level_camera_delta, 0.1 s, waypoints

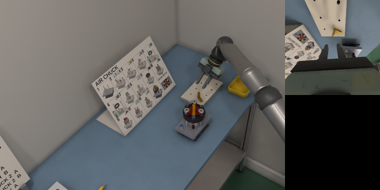R 180 1141 1219, -47 86 -18, 70 23 -68, 28. Base. Camera 1256, -6 70 71, 100 9 0

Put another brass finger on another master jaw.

R500501497510487495500 B500500500
